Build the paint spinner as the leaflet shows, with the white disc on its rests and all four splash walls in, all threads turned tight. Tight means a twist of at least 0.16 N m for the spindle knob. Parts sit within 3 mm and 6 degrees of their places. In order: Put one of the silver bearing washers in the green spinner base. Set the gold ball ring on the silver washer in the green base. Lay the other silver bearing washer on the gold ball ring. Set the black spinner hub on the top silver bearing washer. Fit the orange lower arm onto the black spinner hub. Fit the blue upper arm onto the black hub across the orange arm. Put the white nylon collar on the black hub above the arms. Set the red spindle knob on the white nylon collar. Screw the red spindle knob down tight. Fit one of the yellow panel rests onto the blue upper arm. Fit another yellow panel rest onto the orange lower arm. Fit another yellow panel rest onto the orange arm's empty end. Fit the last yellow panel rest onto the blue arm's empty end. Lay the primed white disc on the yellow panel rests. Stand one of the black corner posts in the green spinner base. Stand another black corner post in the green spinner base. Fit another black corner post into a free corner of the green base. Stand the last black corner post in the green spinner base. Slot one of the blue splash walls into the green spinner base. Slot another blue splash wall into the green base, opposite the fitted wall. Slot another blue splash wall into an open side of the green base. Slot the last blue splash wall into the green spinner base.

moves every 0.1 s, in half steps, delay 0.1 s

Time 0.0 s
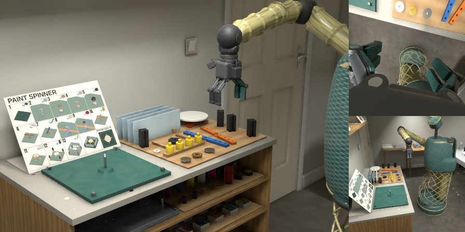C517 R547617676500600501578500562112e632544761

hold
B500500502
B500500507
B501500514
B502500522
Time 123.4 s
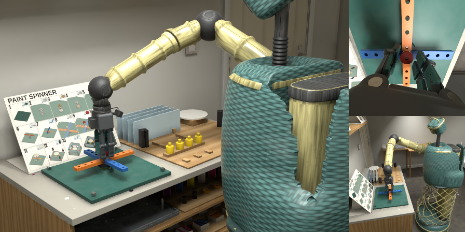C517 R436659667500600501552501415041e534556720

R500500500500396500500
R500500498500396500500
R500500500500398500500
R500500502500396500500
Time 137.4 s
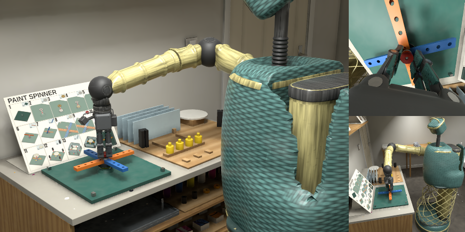C517 R436659667500600501482499598029e536582732

R500500500500504500500
R500500500502534500500
R500500500502576500492
R500500500500598500500
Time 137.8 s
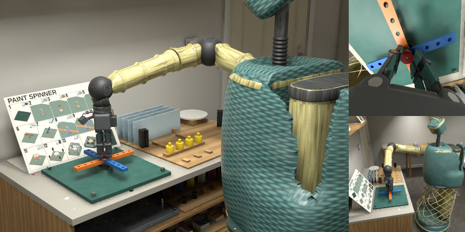C517 R436659667500600501500499600028e535581732

R500498500500602500500
R500498500500602500500
R500498500502604500500
R500498500502604500504
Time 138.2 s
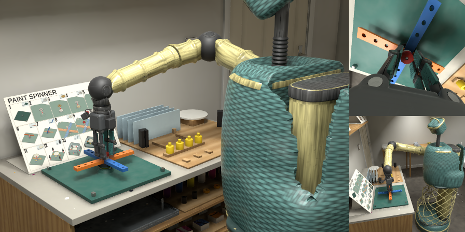C517 R436659667500600501569499572028e535576730

R500498500500604500500
R500498500500604500500
R500498500502604500500
R500498500502604500500
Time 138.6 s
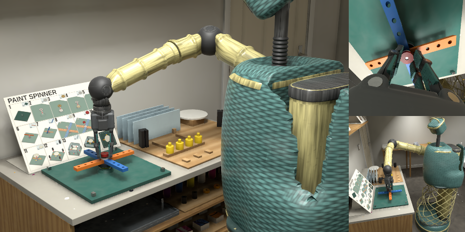C517 R436659667500600500600500503028e535570728

R500498500502604500500
R500498500502604500500e497458476
R500498498502604500500
R500498498502602500500
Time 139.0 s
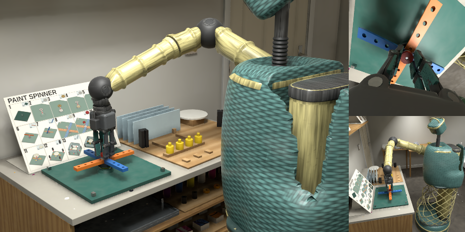C517 R436659667500600501573500432028e535562724

R500498498502602500500
R500498500502604502500e496452466
R500498498502604502500
R500498498502604500500
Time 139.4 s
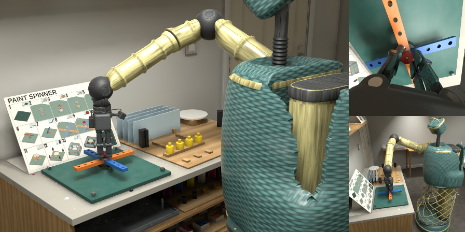C517 R436659667500600501505501400028e534554718

R500498498500604500500
R500498498500604500500e494450454
R500498498502600500500
R500498498502568500500
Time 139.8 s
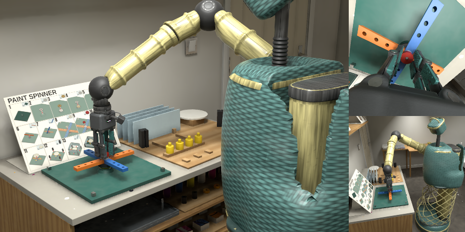C517 R436659667500600500434500425028e533544710

R500498498502528500500
hold
hold
R500498498500542500500
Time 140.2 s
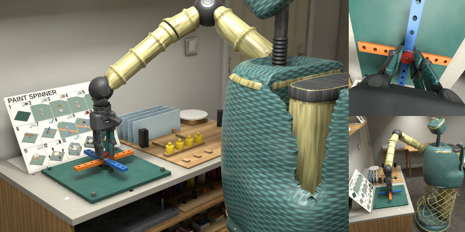C517 R436659667500600501419501441028e532540705

R500498498500576500500
R500498498500558500500
hold
R500498498500504500500
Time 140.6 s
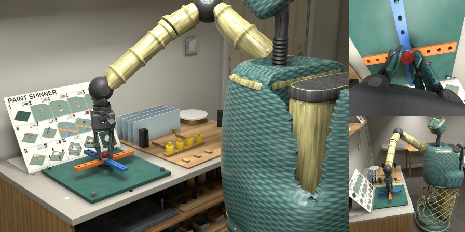C517 R436659667500600501403500475028e531536700

hold
hold
R500498498500522500500
R500498498500540500500e498490484
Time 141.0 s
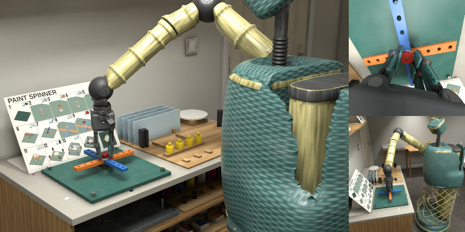C517 R436659667500600501402500478028e531535700

R500498498500530500500
R500498498500512500500
hold
hold
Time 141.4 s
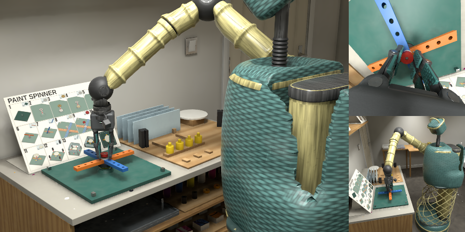C517 R436659667500600501400500497028e531534697

R500498498500522500500e500500502
R500498498500542500500e501506510
R500498498500532500500
hold
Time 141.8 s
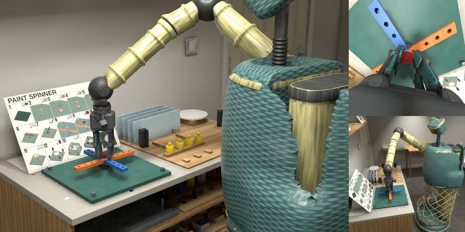C517 R436659667500600501401500515028e531534698

hold
R500498498500502500516
hold
hold
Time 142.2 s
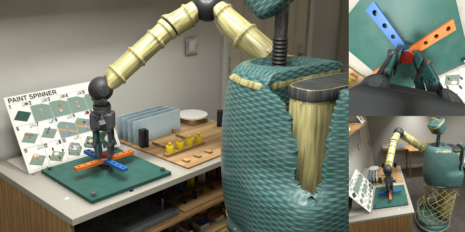C517 R436659667500600501401500517039e531534698

hold
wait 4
R500502500
hold
hold
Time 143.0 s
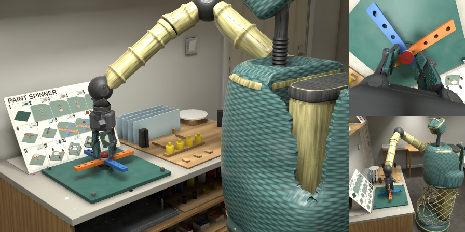C517 R436659667500600501402500517044e531534698

hold
R502486500
R504472501500500500503
R518468512
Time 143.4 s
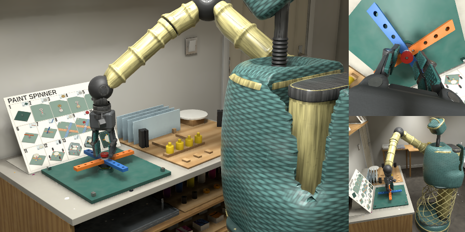C517 R436658667500600501401500517044e531534698

R535472526
R560480543498502500500
R582490558498504500500
R599496570500506500500
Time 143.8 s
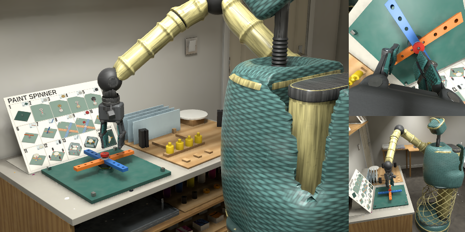C517 R446653674500600501402499518047e540529702

R606500576500506498500
R608506575500506498500
R608508577500504498500
R606510576500504498500
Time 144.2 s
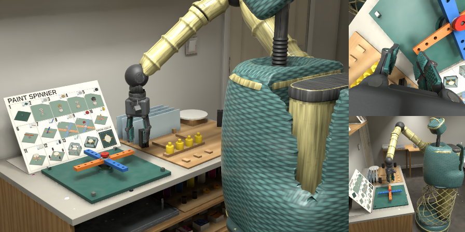C517 R469653690499600501403499522047e558523713

R604510574500506498500
R591516565500506498500
R575520553
R549522536500502498500
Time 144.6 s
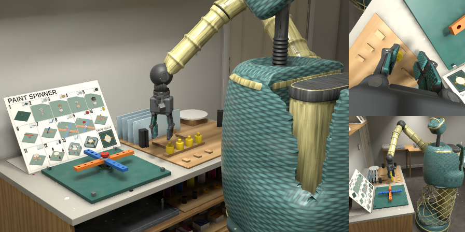C517 R490656705499600500403500526047e578520722

R529522521
R511514507
R502504502
R500500500
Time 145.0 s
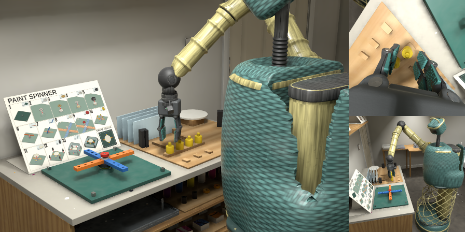C517 R495660709500600500404500527047e583522725

hold
R498500498
hold
hold
hold
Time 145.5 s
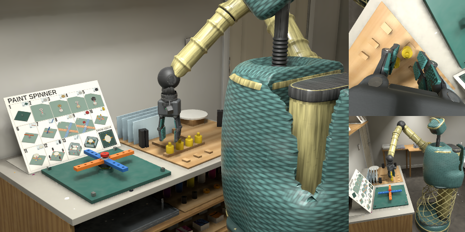C517 R495660709500600500404500527047e583522725

R498508502
R497516504
R496526502500502500500
R500532500
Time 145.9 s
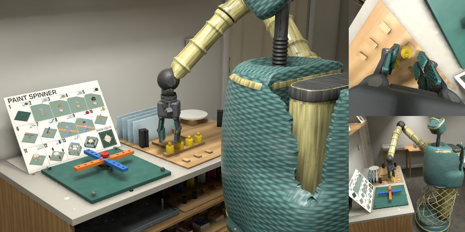C517 R495662709500600500404500527047e582523725

R500534500
R500530500
R500524500
R500516498
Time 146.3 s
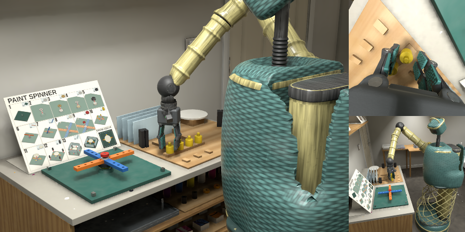C517 R495669710500600500404500527047e577525726

R500508498
hold
hold
R500498500500500500476
hold
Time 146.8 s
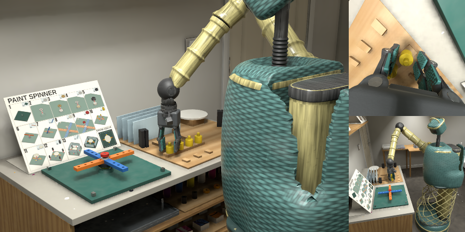C517 R495671709500600500404500527047e576526726

hold
hold
hold
R500500500500500500491
